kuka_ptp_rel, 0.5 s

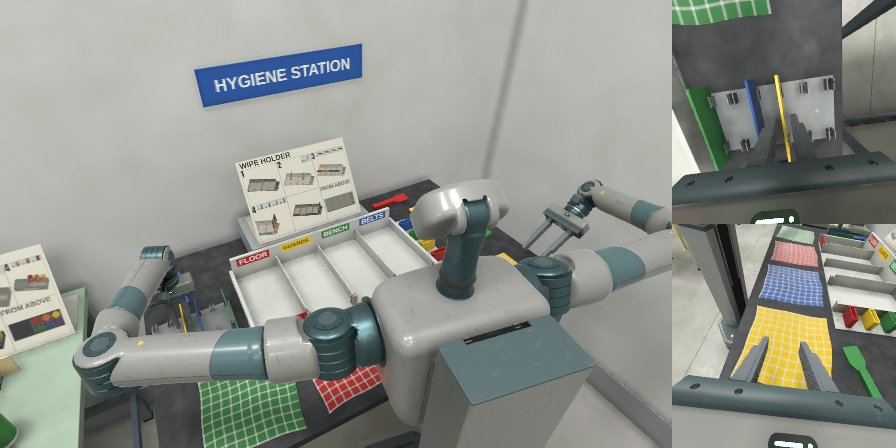R joints 70 93 -82 89 -41 93 -108, 377 -532 122, -13 76 -64, 99 17 0, 54. L joints 77 80 -82 95 -93 85 -155, 507 604 46, 0 0 -100, -18 98 0, 24. Torso joints 667. Base. Camera -376 334 982, 78 -20 -60, -28 -96 -4

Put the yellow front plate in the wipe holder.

R: PTP_REL {A1 0.16, A2 0.07, A3 0.19, A4 0.07, A5 0.01, A6 0.23, A7 0.27}
L: PTP_REL {A1 4.29, A2 -0.01, A3 -6.07, A4 -0.14, A5 0.58, A6 -1.90, A7 0.01}
SET_torso({t1 -2.3})
